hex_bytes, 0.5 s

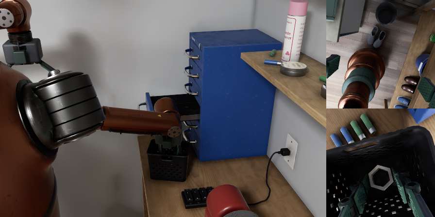R 18 757 1093, 6 96 28, 99 -1 -16, 47. L -412 415 946, 0 100 0, 99 0 14, 138. Camera 823, -1 44 90, 100 2 0

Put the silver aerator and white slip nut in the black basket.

7EB7F78BD80780F7FF8DD800800800800800800000
